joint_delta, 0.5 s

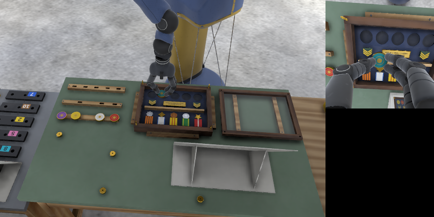R joints 6 122 -26 120 -58 19 66, 458 -693 116, 0 0 -100, 64 76 -1, 20, tips 0 -21 177, 15 21 179, -15 22 178. Torso joints 631. Base. Camera 1185 -1227 1094, -51 38 -78, 59 81 1

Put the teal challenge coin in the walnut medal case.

R369489690558485482642485t500524489i500480492m500481493 B500500500
